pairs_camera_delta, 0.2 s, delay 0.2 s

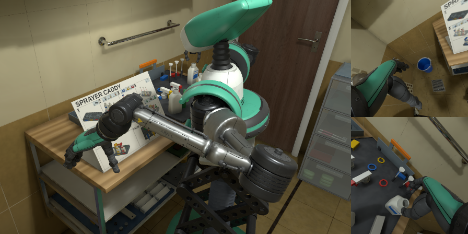R 107 -357 1810, -3 86 51, -89 -25 38, 51, tips 15 14 124, 24 79 126, 6 80 125, -10 40 66, -21 39 59. L -212 125 771, -4 86 51, 96 17 -22, 96, tips 15 12 123, 21 -106 124, 4 -106 125, -12 -107 122, -28 -104 102. Base. Camera 797, 4 -85 -52

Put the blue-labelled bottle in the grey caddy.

R: position x=+4 y=+4 z=+6 grip=-1 thumb thumb_x=+0 thumb_y=+0 thumb_z=+0 middle middle_x=+0 middle_y=+0 middle_z=+0 ring ring_x=+0 ring_y=+0 ring_z=+0 little little_x=+0 little_y=+0 little_z=+1 | L: position x=+0 y=+0 z=+0
